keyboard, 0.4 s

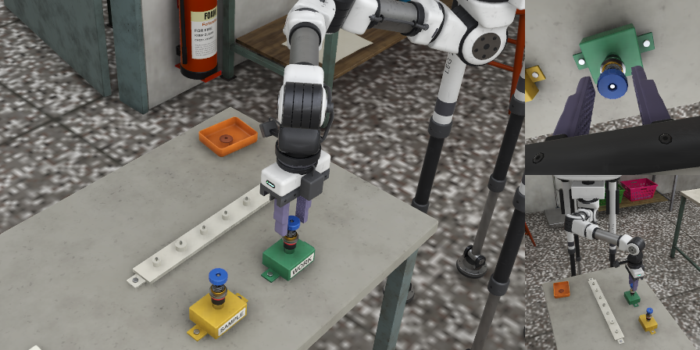R 79 814 907, -1 100 -1, 71 1 70, 38. Base. Camera 909, 2 62 78, 100 -4 0

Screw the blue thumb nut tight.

> r15 z40
